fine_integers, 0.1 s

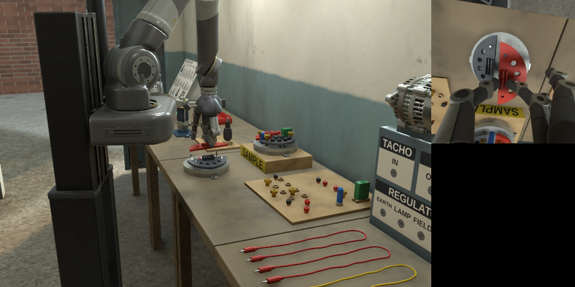R 267 382 914, 0 0 -100, -37 93 0, 11, tips 0 -19 175, 30 95 176, 0 15 178, -30 96 176. Base. Camera 256 -1108 1353, 2 96 -29, 100 -3 -1
26738,38213,91419,-5960,30829,-67,1072,0,-1885,17540,3034,9452,17607,0,1517,17753,-3034,9647,17594,0,0,0

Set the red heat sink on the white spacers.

25254,39113,90720,-5044,31027,-53,0,0,-197,16790,3034,9432,17601,0,-914,16578,-3034,9695,17566,0,1,2
